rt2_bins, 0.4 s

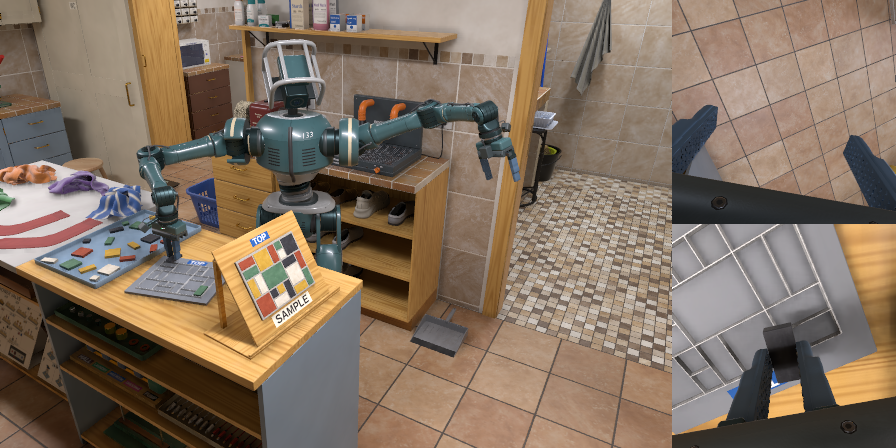R 474 -364 923, -1 0 -100, -45 -89 0, 23. L 417 693 1184, 13 34 -93, 85 45 28, 110. Base. Camera 1945 214 1756, -90 -2 -44, -3 100 0

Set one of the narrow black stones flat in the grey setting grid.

0 194 149 127 128 127 152 212 128 128 128 128 128 128 0 128 128 128
